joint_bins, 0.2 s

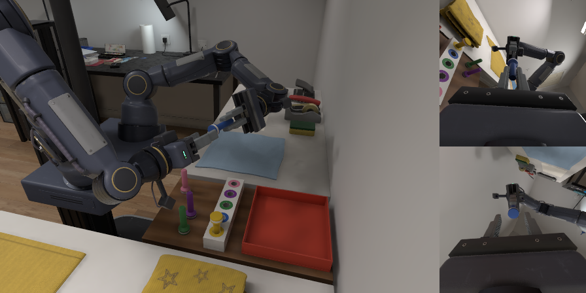R joints 29 18 -2 117 74 81 12, 436 -190 218, 42 91 -1, -82 38 -42, 50. L joints 16 67 54 76 25 66 -37, 470 -109 218, -42 -91 0, -38 18 91, 15. Torso joints 431. Base. Camera 623 -733 529, -23 83 -51, 97 26 -1

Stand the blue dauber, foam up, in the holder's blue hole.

125 128 130 129 131 125 128 117 128 128 128 128 128 128 128 1 128 128 128 128
